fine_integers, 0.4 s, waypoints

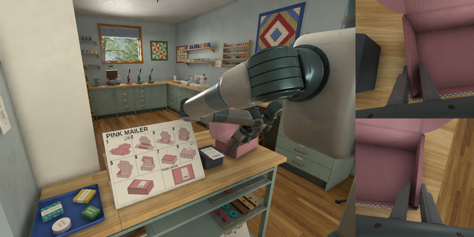R 586 -240 53, 46 9 -88, 28 -96 5, 20. L 530 -32 35, 45 14 -88, 31 -95 0, 20. Base. Camera -245 599 544, 89 -34 -30, -37 -93 -1
58578,-23988,5275,-29959,-4499,-7493,1962,52963,-3182,3519,-29433,-4669,-7337,1965,0,0,0

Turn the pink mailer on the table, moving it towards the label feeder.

58426,-23652,5040,-29933,-4493,-7485,1870,52923,-3503,3383,-29451,-4656,-7364,1819,-48,-36,5
